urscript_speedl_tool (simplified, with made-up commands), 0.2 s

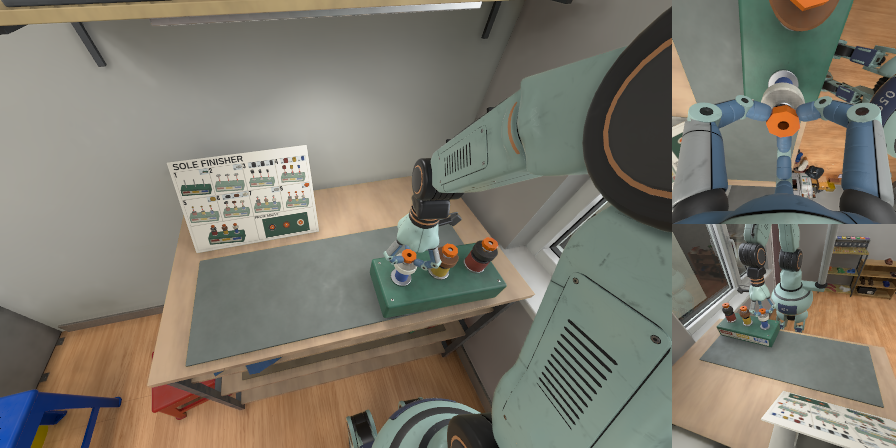R 177 543 349, 0 100 -1, -19 -1 -98, 30, tips 0 -24 132, 20 12 132, -19 11 131. Base. Camera 1534, 0 76 65, 100 0 0

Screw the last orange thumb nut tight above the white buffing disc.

speedl(in_tool([0.000, 0.000, 0.000, 0.00, 0.00, 0.59]), a=5)
rq_move(228)
set_thumb([0.000, 0.000, 0.000])
set_index([0.000, 0.000, 0.000])
set_middle([0.000, 0.000, 0.000])
set_base([0.000, 0.000, 0.00])
